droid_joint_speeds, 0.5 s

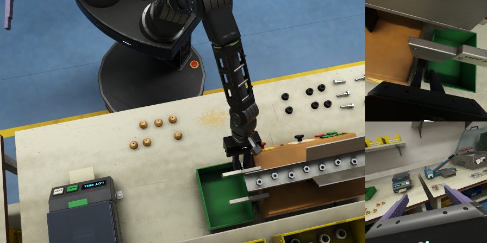R joints 31 -15 -10 143 80 54 39, 451 -260 280, 81 51 -28, 54 -84 4, 110. L joints 27 15 -36 108 20 19 -33, 353 657 77, 30 30 -90, 71 -71 0, 22. Torso joints 543. Camera 704 634 1337, -28 -17 -94, -54 84 1

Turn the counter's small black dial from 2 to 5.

[0.00, 0.00, 0.00, 0.00, 0.00, 0.00, 0.00, 0.00, 0.20, -0.39, -0.09, 0.15, 0.39, 0.49, -0.31, 0.55, 0.000]
